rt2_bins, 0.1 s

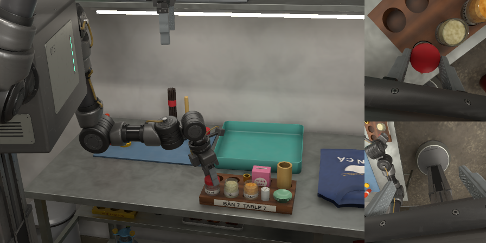R 385 32 657, 0 0 -100, 0 -100 0, 110. L 464 320 86, 24 13 -96, 46 -89 0, 49. Base. Camera 531 -1203 1004, -9 90 -42, 100 8 -5

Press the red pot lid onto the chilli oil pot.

0 128 128 128 128 128 128 0 128 128 128 128 128 128 116 128 128 128
